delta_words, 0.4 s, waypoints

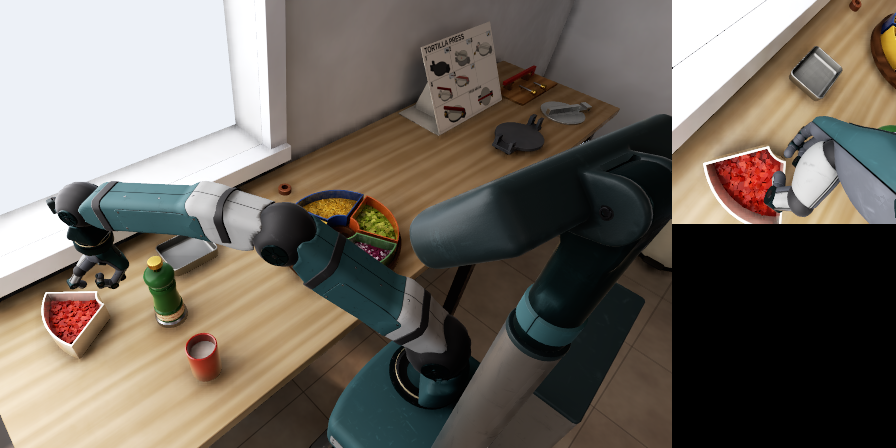R -446 754 553, -52 77 -37, 56 64 53, 13, tips 17 27 106, 17 67 107, 6 43 74. Camera 1645, 5 69 72, 100 -7 0

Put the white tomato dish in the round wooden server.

R left 3 down 68 away 1 tipnear 1 tipright 4 open 1t499500500i500500500m500500500
